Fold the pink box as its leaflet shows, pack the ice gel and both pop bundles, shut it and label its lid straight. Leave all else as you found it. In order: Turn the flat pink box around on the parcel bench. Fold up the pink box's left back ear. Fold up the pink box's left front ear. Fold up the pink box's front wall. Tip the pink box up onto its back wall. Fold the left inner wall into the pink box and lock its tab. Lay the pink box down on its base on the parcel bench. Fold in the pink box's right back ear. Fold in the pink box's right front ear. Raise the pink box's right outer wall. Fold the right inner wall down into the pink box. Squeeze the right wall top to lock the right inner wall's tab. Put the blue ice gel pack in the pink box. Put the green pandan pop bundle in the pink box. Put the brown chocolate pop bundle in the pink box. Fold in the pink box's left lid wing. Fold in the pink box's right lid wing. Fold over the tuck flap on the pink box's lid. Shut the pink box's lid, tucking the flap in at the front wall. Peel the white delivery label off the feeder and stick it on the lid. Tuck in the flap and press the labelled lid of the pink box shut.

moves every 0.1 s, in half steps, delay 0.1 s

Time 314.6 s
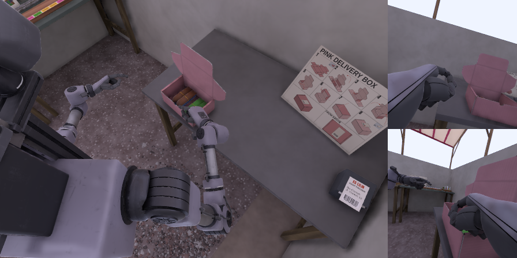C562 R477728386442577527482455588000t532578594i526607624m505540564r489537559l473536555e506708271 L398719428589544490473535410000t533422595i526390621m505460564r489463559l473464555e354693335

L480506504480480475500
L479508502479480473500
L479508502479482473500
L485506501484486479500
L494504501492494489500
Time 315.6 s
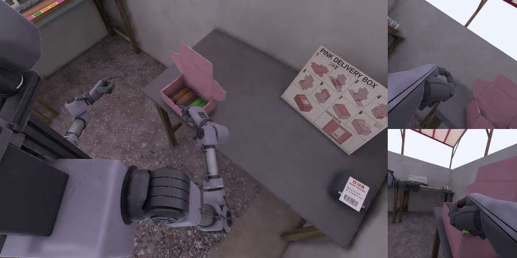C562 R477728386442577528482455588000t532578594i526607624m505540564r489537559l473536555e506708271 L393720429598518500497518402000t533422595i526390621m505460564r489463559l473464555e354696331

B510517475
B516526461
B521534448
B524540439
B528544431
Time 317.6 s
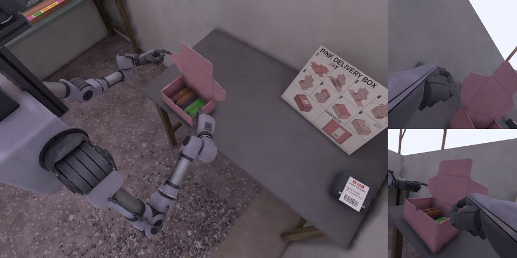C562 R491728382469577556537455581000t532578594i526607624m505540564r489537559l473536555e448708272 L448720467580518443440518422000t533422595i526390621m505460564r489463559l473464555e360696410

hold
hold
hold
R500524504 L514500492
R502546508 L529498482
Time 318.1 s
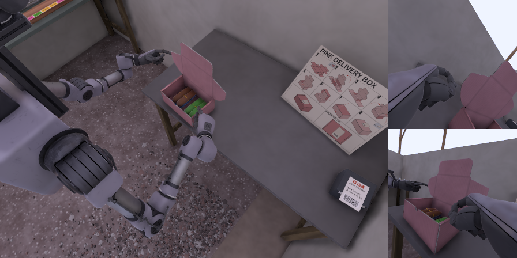C562 R491731383469577556537455581000t532578594i526607624m505540564r489537559l473536555e447708273 L450720466580518443440518422000t533422595i526390621m505460564r489463559l473464555e360696410

R503546505 L536498474
R503532501 L530500471
R500526500 L528500467
R499526498 L521502466501500502500
R499522498i500501499 L495500469506502506500
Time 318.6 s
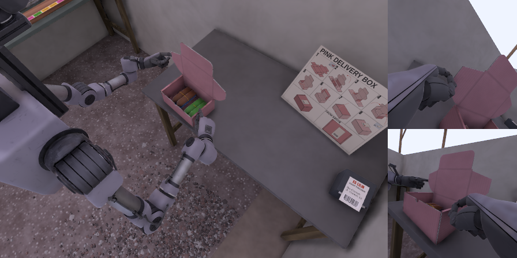C562 R492737384470576558537454581000t532578594i527612621m505540564r489537559l473536555e446709275 L457719459580519443440518422000t533422595i526390621m505460564r489463559l473464555e363699404

Ri500499499 L465502469512504510500
Ri499492501 L450506465514504509500
Ri499491501 L453510459511506508500
Ri499494500 L463514452511508508500
Ri500495499 L474514446513508507500
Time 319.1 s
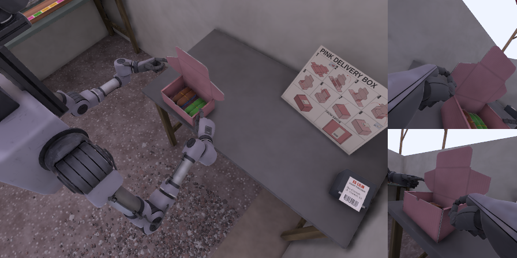C562 R492738384470576558537453580000t532578594i527615618m505540564r489537559l473536555e446709275 L447722449575531442435521427000t533422595i527387620m505460564r489463559l473464555e351706395

Ri499494501 L489510440512508505500
Ri499493502 L506506438514508504500i500504502
Ri499492504 L526498446515506503500
Ri499491504 L540492452517504502500i499505502
Ri499490505 L550490462517502502500i499505502
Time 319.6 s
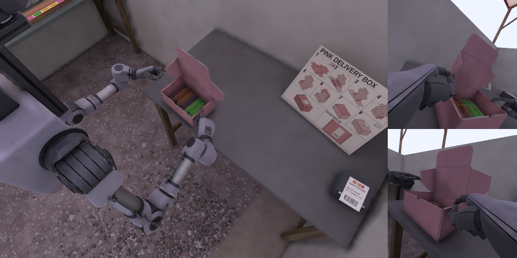C562 R492738384470576558537454581000t532578594i527616617m505540564r489537559l473536555e446709275 L449723435571541444431528433000t533422595i527389621m505460564r489463559l473464555e349709386

L557490472517500502500
Ri499489505 L561492483517498502500
Ri499488505 L562496490516494505500
Ri499488505 L563500498517490507500
Ri498486505 L562502506518488509500
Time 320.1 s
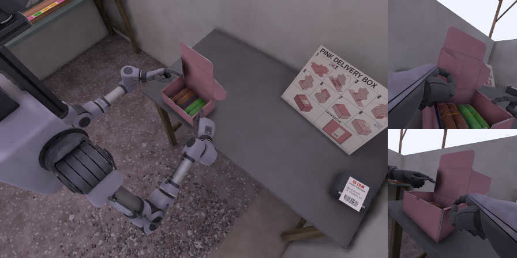C562 R492738384470576558537453580000t532578594i527615618m505540564r489537559l473536555e446709275 L465722431572551454433536436000t533422595i526393623m505460564r489463559l473464555e360709381

Ri499486506 L559506514521486509500
L552508518519484510500i500499499
Ri499486506 L532508513513488507500i500498499
Ri499487505 Li500497499
Ri498485505 L500502500i500496499
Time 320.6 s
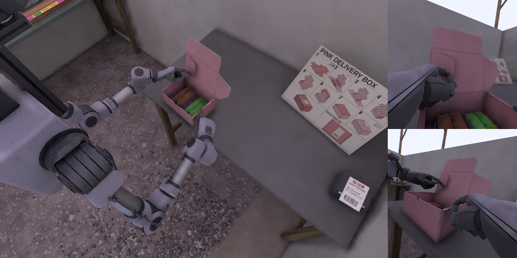C562 R492738384470576558537453580000t532578594i527614620m505540564r489537559l473536555e446709275 L475723434573561468437541434000t533422595i526393622m505460564r489463559l473464555e368707380

Ri499486505 Li501495498
Ri498485505 L501500502i501495498
Ri498484505 Li501494498
hold
Ri498483505 L495500498501500502500i501494498
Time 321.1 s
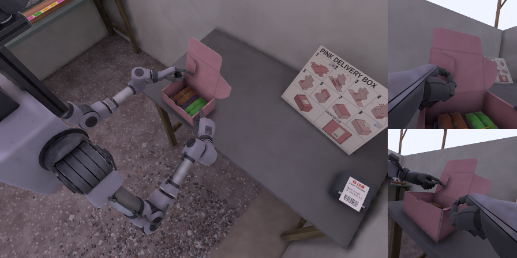C562 R492738384470575558537453580000t532578594i527614620m505540564r489537559l473536555e446709275 L475723435573561468437541434000t533422595i526392622m505460564r489463559l473464555e368706380

Ri498482505 L474498485504504503500i501493497
Ri498482505 L450498470507510505500
Ri498482505 L436502461508514507500
Ri498482505 L434502460508514507500
L432502466508514507500
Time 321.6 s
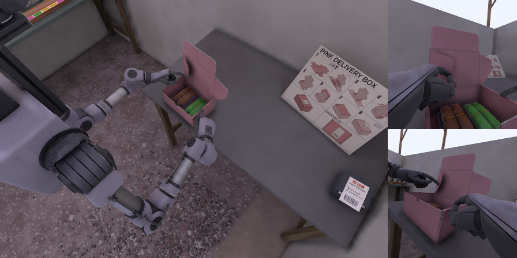C562 R492737384470575559537453580000t532578594i527612621m505540564r489537559l473536555e446709275 L462723427567567467430542443000t533422595i527386619m505460564r489463559l473464555e358710376

Ri498481505 L429506477510516506500
L428512497510516506500i500503501
L434516517508516507500i500504502
Ri498480505 L436518534508514507500
L446520540510514506500i500502501
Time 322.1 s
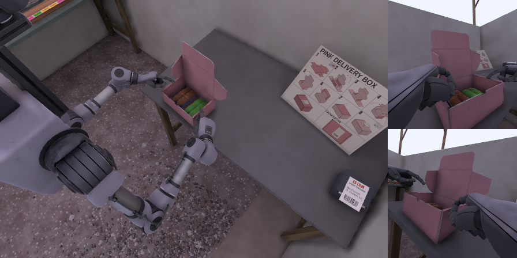C562 R492737384470575559537452580000t532578594i527611621m505540564r489537559l473536555e446709275 L447726430559573465421543455000t533422595i527389621m505460564r489463559l473464555e344711380

L466534538510514506500
R496512493i498480505 L488546533508512507500
R496492493 L500542521505508504500
R499470494493498504500i498480505 L499534507
R520468491490492515500 L498528496
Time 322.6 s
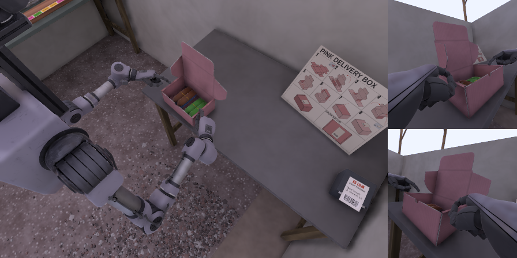C562 R492734384469576557537454581000t532578594i525599624m505540564r489537559l473536555e447708274 L442736437553577465416542465000t533422595i526390621m505460564r489463559l473464555e345709388

R544474490489488526500i499493502 L500524496
R562476492489490531500i500504500 L504518498
R561478490492492532500i501512498
R558480490493494533500i501513497
R561480490494494535500i501510497 Li499506503
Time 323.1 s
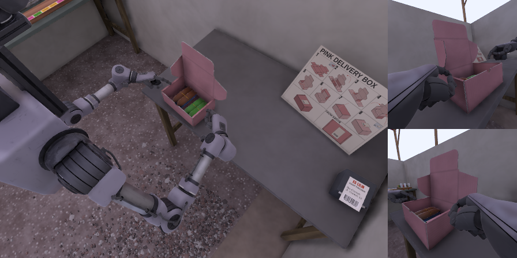C562 R504728381445568548540471587000t532578594i526602624m505540564r489537559l473536555e468701276 L442738437555576465417544466000t533422595i527383618m505460564r489463559l473464555e345709388

R564478493496496536500i501508497 Li499510504
R564480498498496535500 Li499511504
R564482502502496533500 Li499509504
R562482510506496533500 Li499510504
R552482518511498533500
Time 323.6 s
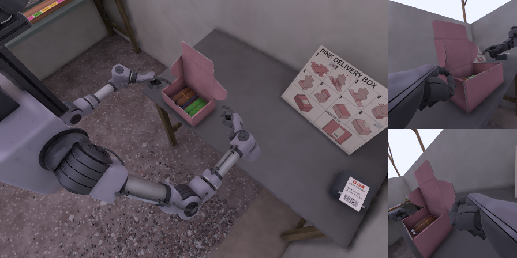C562 R521722381423544547544483588000t532578594i526610621m505540564r489537559l473536555e483692288 L442738437555576465417545466000t533422595i527384619m505460564r489463559l473464555e345709387

R542482523511498530500 Li499512504
R522488516508498519500 Li499513505
hold
R499502498 Li499513505
Li499514505
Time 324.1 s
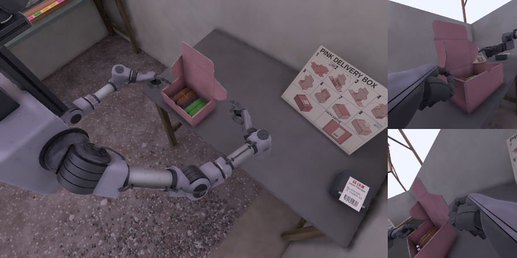C562 R525719383418533548545484588000t532578594i526610621m505540564r489537559l473536555e488688298 L442738437555576465417545466000t533422595i527386620m505460564r489463559l473464555e345709387

Li498515505
Li498516505
R498502510 Li498516505
R493500529 Li498517505
R484500542
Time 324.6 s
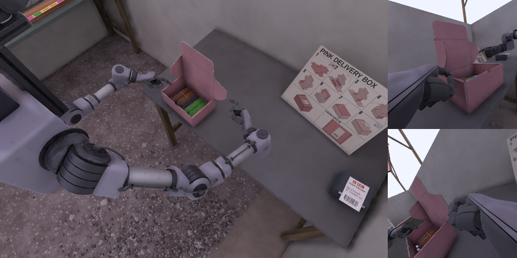C562 R525719386418533548545484588000t532578594i526610621m505540564r489537559l473536555e488688300 L443737437556575465418545465000t533422595i527387620m505460564r489463559l473464555e345709388

R473500544 Li498517505
R467504522501504493500 Li498517505
R463506490501508481500 Li498518505
R460510463502510474500
R456510455501506477500
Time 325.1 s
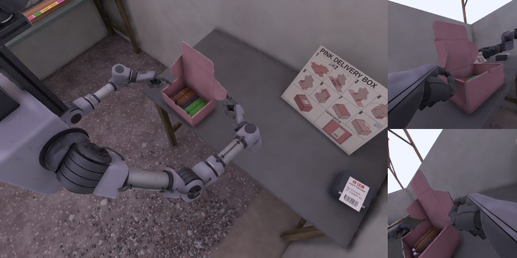C562 R517720389425542551547478586000t532578594i526610621m505540564r489537559l473536555e481694293 L443737437556575465418545465000t533422595i527389621m505460564r489463559l473464555e345709388

R452512460500502482500 Li498518505
R449514468499500485500
R441514479501500486500
R439514492503500485500i500496502 Li498518505
R440510507506502486500i499495502
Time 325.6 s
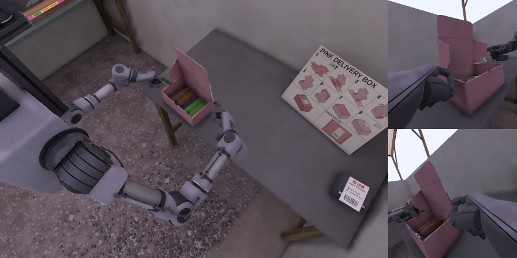C562 R504723383433552553544471585000t532578594i527613620m505540564r489537559l473536555e471699278 L443737437556575465418545465000t533422595i527389621m505460564r489463559l473464555e345709388

R444502523509502486500
R452498537510504488500
R459496547512506489500i500495502
R466496552512510489500 Li498519505
R474498553512512489500
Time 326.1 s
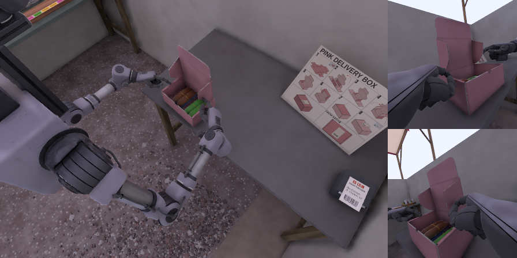C562 R493723394443554561545458579000t532578594i526608622m505540564r489537559l473536555e459706283 L443737437556575465418545465000t533422595i527389621m505460564r489463559l473464555e345709388

R482500555510514490500i500499500 L497516495
R489502556509514491500
R492504558506518490500
R499508557505522488500i500503499 Li498519505
R504510554503526485500
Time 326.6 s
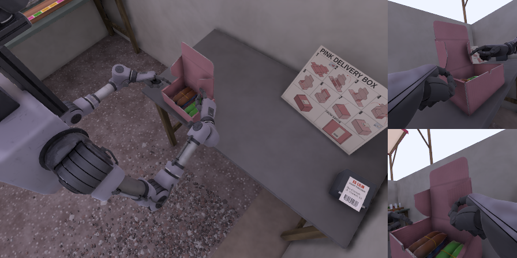C562 R492724409458554573552448568000t532578594i526606623m505540564r489537559l473536555e447711296 L443737437556575465418545465000t533422595i526389621m505460564r489463559l473464555e345709388

R513512554502528483500i500504499
R512510539500522487500i500504499
R508506519i500504498 Li498519505
R502504504
R502502499500500500500
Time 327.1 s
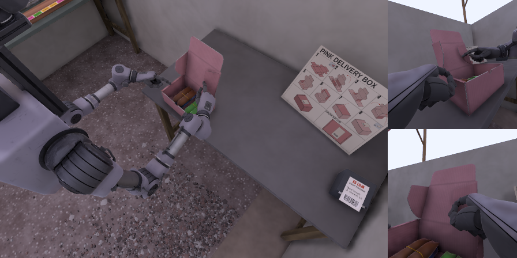C562 R495725418474557578556443560000t532578594i526609621m505540564r489537559l473536555e440711305 L443737437556575465418545465000t533422595i527389621m505460564r489463559l473464555e345709388

Li498520505
hold
hold
R486500482504500507500i500502500
R472500465508500516500
R465500455510500519500
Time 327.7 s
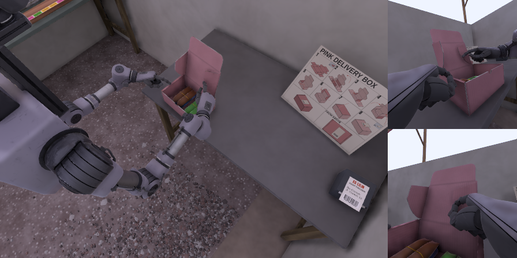C562 R493725416473554580558443558000t532578594i526610621m505540564r489537559l473536555e438712301 L443737438556575465418545465000t533422595i526390622m505460564r489463559l473464555e345709388

R465498455510498519500i500502499 Li498519504
R464496458510498519500
R461496460510498519500 L495514491
R457490466512498518500i500499500 L488494486
R456484473512498518500 L484468479500502509500
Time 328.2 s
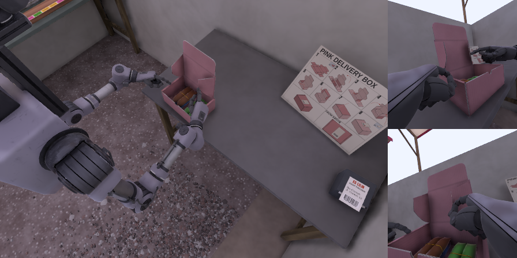C562 R483724406464540584566448553000t532578594i527612620m505540564r489537559l473536555e432713289 L443736437556575465418545465000t533422595i526391622m505460564r489463559l473464555e344709387

R460476489512498518500 L498436479503512510500i498516503
R464468505512500518500i500499501 L518410483506522511500i499508501
R472462524512500518500 L533392494506526511500i501492499
R476464531512498518500 L536390495503524514500i501487498
R478466532511498517500 L534394496499516514500i501487498
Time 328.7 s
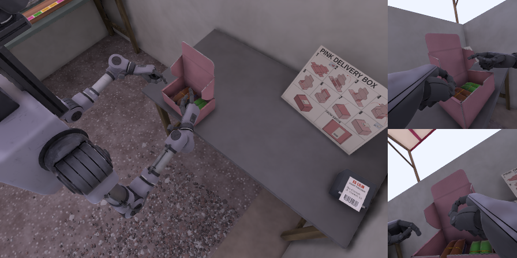C562 R474715406458524588574454548000t532578594i526610621m505540564r489537559l473536555e423713291 L445717433544581461410539479000t533422595i525406625m505460564r489463559l473464555e350706395

R484466534511498517500 L537396501497510515500i501488497
R488466538512498518500 L540400506494506514500i501492497
R495468541512498518500 L545402512492504515500
R506472545512500518500 L550404514493502517500
R513478545509500518500 L556406516496504518500i500499500
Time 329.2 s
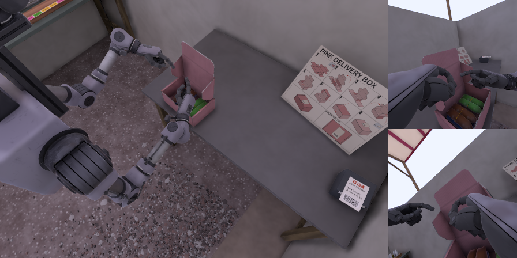C562 R471705417455506589581462544000t532578594i526610622m505540564r489537559l473536555e421712302 L456689434528585455404523484000t533422595i526391621m505460564r489463559l473464555e369694408

R520482546509500518500 L559414518499506519500
R526484545512500518500 L567418519501508522500
R528488544512498518500 L571434523503506528500
R528490540511498517500 L575450526507504530500
R519492526506500511500 L567474528511500533500
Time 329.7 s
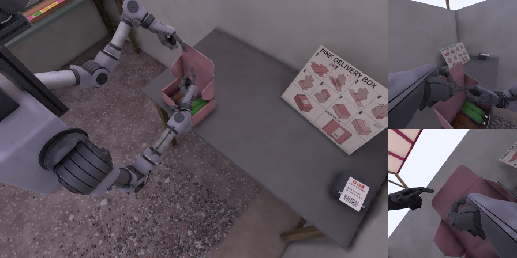C562 R477701429454489588586471541000t532578594i526610622m505540564r489537559l473536555e430711312 L472670439506589455401501490000t533422595i526390621m505460564r489463559l473464555e391669418

L554494526512496532500
L533514514510494519500
L516526505
L508534502
L504530498501500497500
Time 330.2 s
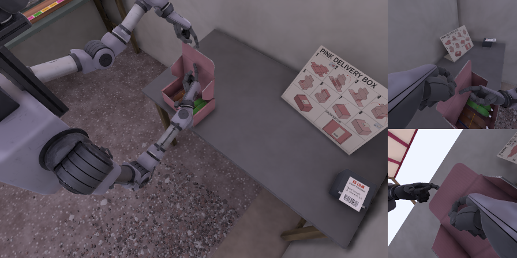C562 R478700430454488588587472541000t532578594i526610622m505540564r489537559l473536555e430710313 L480673442493592461402487487000t533422595i526390621m505460564r489463559l473464555e399656419

R500504500 L489518488506506490500
R500506500 L474510477510510485500
R500510500498500501500 L464510471509510486500
R501510502496500502500 L464516471506510490500
R501512502i500502499 L470522473503508494500
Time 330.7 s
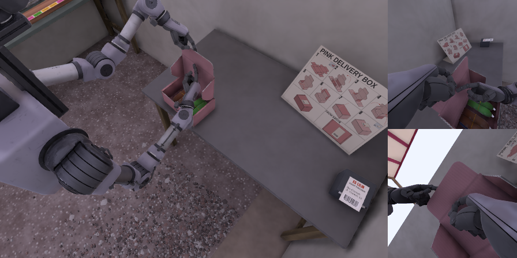C562 R478702430454488588587472541000t532578594i526607623m505540564r489537559l473536555e430710313 L475676438500594467400497492000t533422595i527388620m505460564r489463559l473464555e394671414

R501514502496500502500 L473528474501506497500
R503518501495500503500 L476536476i499505502
R502518499495500503500i501506498 L477544478497504504500
R498518496496500505500i501507497 L481552481
R497520495496500505500 L485552485498502505500i499507503
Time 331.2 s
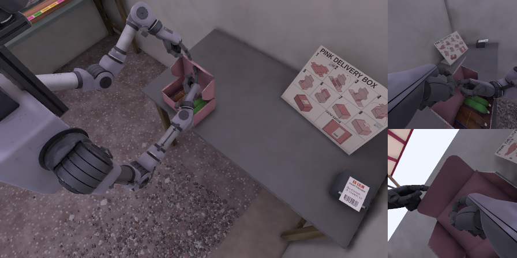C562 R478705430455490589587474542000t532578594i526607622m505540564r489537559l473536555e430711312 L469683433502595468400501496000t533422595i527386620m505460564r489463559l473464555e389681409

R495524496496500505500i501507497 L491550491498498505500i499508503
R495524496496498505500 L494548494500496504500
R496516497 L496534497500496504500
R499506498498500501500 Li499506502
Ri500501500
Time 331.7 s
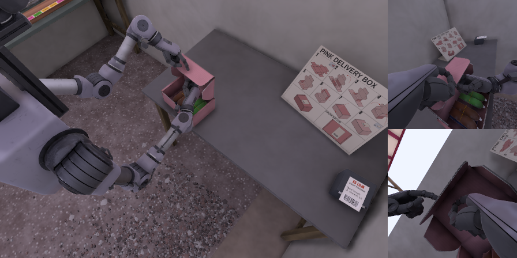C562 R477710429454491589588478543000t532578594i527613620m505540564r489537559l473536555e430711311 L467692430501595468400500494000t533422595i527389621m505460564r489463559l473464555e387685405

hold
Ri500500501
R497500495
R484502466
R469506433i500499500
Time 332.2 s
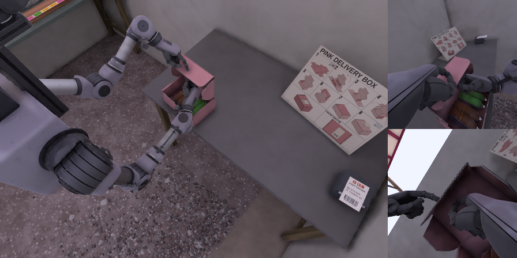C562 R477710428455491589588478543000t532578594i527613621m505540564r489537559l473536555e428711309 L467692431501595468400499494000t533422595i526392622m505460564r489463559l473464555e387685405

R461508414i500497500 Li500502501
R460506412
R463504413i500499500 Li500501500
R465506417500496500500
R481508438498488492500 Li500500499
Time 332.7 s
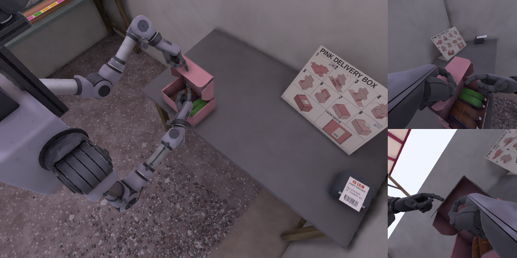C562 R467711406455492589588479543000t532578594i526610621m505540564r489537559l473536555e417712287 L467693431501595467400499494000t533422595i526392622m505460564r489463559l473464555e387685406

R495508462495476482500 Li500499500
R508506473494470476500 Li500500501
R511506474492470477500 Li500500501
R511508469491470480500
R512508467490468481500
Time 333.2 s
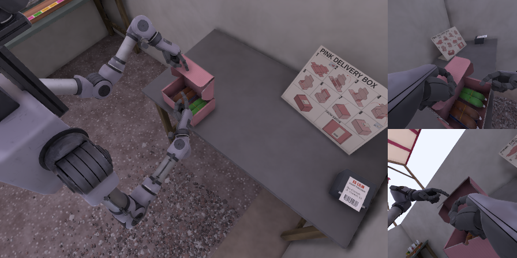C562 R465714396437506577573469561000t532578594i526610621m505540564r489537559l473536555e433711277 L467693431501595468400499494000t533422595i526392622m505460564r489463559l473464555e387685406

R518508466491468482500 Li500499499
R521510464489468483500
R529512460487468489500
R540512456485466492500 Li500498499
R557512454482468500500
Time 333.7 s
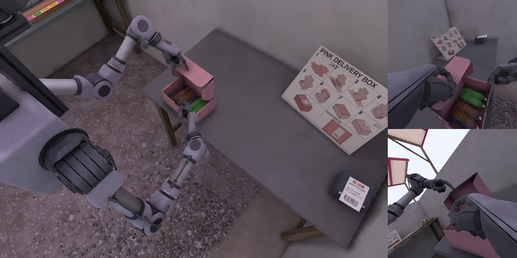C562 R470717385419522555547468582000t532578594i526610621m505540564r489537559l473536555e454706273 L467693431501595468400499494000t533422595i526390621m505460564r489463559l473464555e387685405

R568510457481472510500
R579508465479480520500
R582502479480488526500
R585490502479490525500
R587478524478490518500
